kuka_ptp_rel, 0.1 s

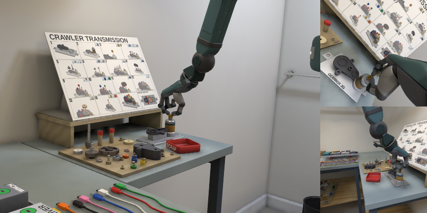R joints 21 61 102 -22 -7, 606 -193 79, 2 -9 -100, 97 -26 4, 2, tips 18 33 107, 20 56 109, 6 45 63. Torso joints 852. Base. Camera 125 1036 336, 39 -91 -17, -92 -40 5

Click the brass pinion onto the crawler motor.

PTP_REL {A1 0.02, A2 0.81, A3 -0.79, A4 0.05, A5 -0.01}
GRIP(0.0)
SET_thumb({thumb_x 0.2, thumb_y 1.1, thumb_z -1.2})
SET_index({index_x 0.1, index_y -1.3, index_z -1.0})
